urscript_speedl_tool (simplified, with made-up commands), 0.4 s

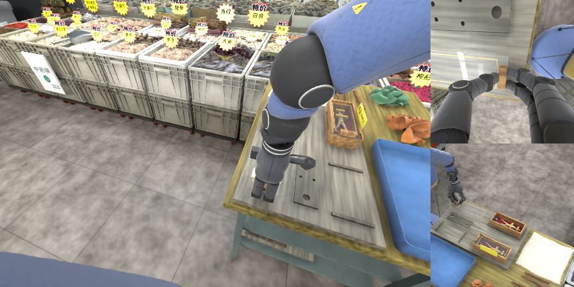R 135 463 317, 5 99 15, -35 16 -93, 10, tips 0 -16 176, 15 17 177, -15 16 178. Base. Camera 521, 0 69 72, 100 0 0

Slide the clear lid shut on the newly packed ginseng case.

speedl(in_tool([-0.002, -0.079, -0.085, -0.02, 0.00, 0.00]), a=5)
rq_move(255)
set_thumb([0.000, 0.000, 0.000])
set_index([0.000, 0.000, 0.000])
set_middle([0.000, 0.000, 0.000])
set_base([0.000, 0.000, 0.000])
